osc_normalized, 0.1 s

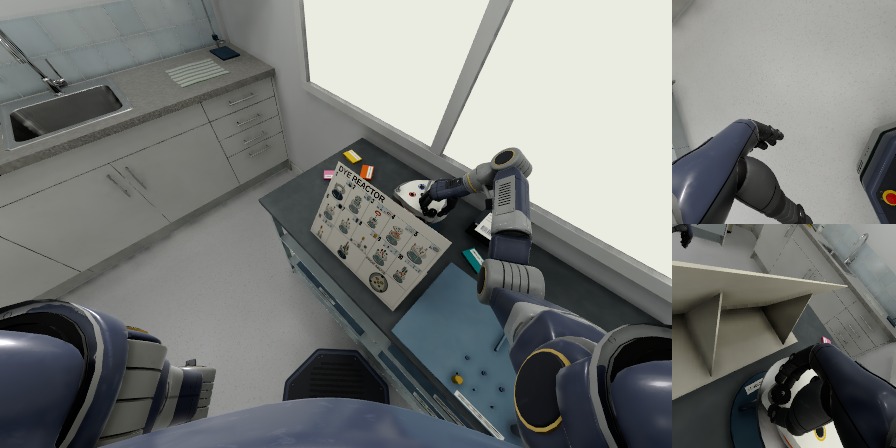R 570 -295 981, 0 -1 -100, 26 97 -1, 27, tips 16 26 125, 24 68 126, 6 68 125, -10 40 66, -22 39 59. L 29 467 594, -38 -44 -81, -38 -72 57, 96, tips 15 12 123, 21 -106 124, 4 -106 125, -13 -107 122, -28 -104 102. Base. Camera 105 2 1570, 57 2 -82, 4 -100 0

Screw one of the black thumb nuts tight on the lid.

[0.002, 0.000, 0.002, 0.004, -0.001, 0.073, 0.43, 0.000, 0.000, 0.000, 0.000, 0.000, 0.000, 0.000, 0.000, 0.000, 0.000, 0.000, 0.000, 0.000, 0.000, 0.000, 0.000, 0.000, 0.000, 0.000, 0.000, 0.000, -1.00, 0.000, 0.000, 0.000, 0.000, 0.000, 0.000, 0.000, 0.000, 0.000, 0.000, 0.000, 0.000, 0.000, 0.000, 0.000, 0.000, 0.000, 0.000]
